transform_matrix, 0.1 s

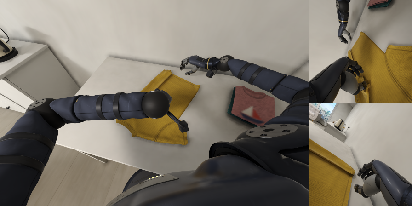R 579 -410 74, 40 23 -89, 78 43 46, 25, tips 15 27 124, 21 67 125, 4 67 125, -12 68 122, -28 69 109. L 374 -145 96, 27 22 -94, -55 83 4, 26, tips 15 -26 124, 21 -67 125, 4 -67 125, -12 -68 122, -28 -70 109. Base. Head -22 54. Camera 118 -27 534, 54 -22 -81, -37 -93 0
right matrix: -0.486 0.778 0.398 0.579 0.874 0.428 0.230 -0.410 0.008 0.460 -0.888 0.074; gripper: 0.025; thumb: 0.015 0.027 0.124; index: 0.021 0.067 0.125; middle: 0.004 0.067 0.125; ring: -0.012 0.068 0.122; little: -0.028 0.069 0.109
left matrix: -0.790 -0.550 0.271 0.374 -0.504 0.835 0.223 -0.145 -0.348 0.039 -0.937 0.096; gripper: 0.026; thumb: 0.015 -0.026 0.124; index: 0.021 -0.067 0.125; middle: 0.004 -0.067 0.125; ring: -0.012 -0.068 0.122; little: -0.028 -0.070 0.109
base: 0.000 0.000 0.000
head: -0.381 0.950

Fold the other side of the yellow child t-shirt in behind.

right matrix: -0.473 0.825 0.309 0.563 0.881 0.439 0.176 -0.419 0.010 0.355 -0.935 0.080; thumb: 0.015 0.026 0.124; little: -0.028 0.070 0.109
left matrix: -0.878 -0.426 0.221 0.366 -0.399 0.904 0.156 -0.149 -0.266 0.048 -0.963 0.110; index: 0.021 -0.068 0.125
head: -0.378 0.950
